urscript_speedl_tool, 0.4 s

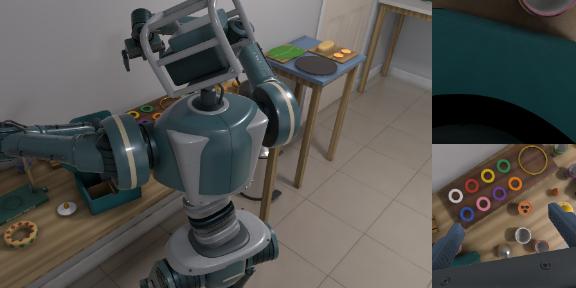R -224 605 1277, -9 86 50, 91 -13 40, 110. L -347 938 1046, -1 100 0, 84 1 54, 2. Base. Camera 980, 2 59 80, 100 -4 0

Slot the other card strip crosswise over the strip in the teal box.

speedl(in_tool([0.000, 0.000, 0.000, 0.00, 0.00, 0.00]), a=5) # right
rq_move(0) # right
speedl(in_tool([0.000, 0.000, -0.002, 0.00, 0.01, 0.00]), a=5) # left
rq_move(191) # left
set_base([0.000, 0.000, 0.000])
